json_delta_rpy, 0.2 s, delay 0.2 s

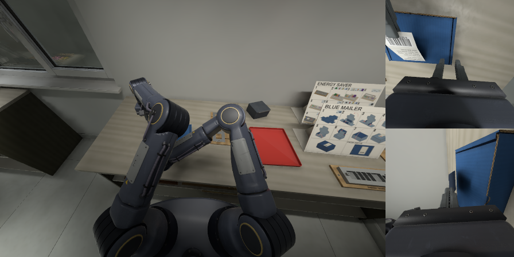R 497 110 955, 94 -6 -34, -34 -1 -94, 0. L 557 235 973, 0 0 -100, 0 100 0, 26. Base. Head 0 50. Camera 51 1 1516, 64 0 -77, 0 -100 0

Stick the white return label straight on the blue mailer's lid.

{"right": {"position": {"x": -5.1, "y": -0.5, "z": -15.4}}, "left": {"position": {"x": 1.6, "y": -11.5, "z": -4.0}}}
